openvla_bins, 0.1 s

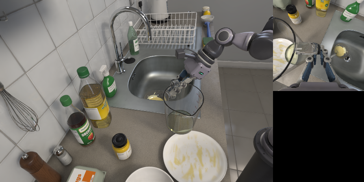R 135 -6 629, -54 65 54, -12 -69 71, 9. Camera 1479, -12 -75 -65

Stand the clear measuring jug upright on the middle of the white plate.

130 143 116 123 124 125 0
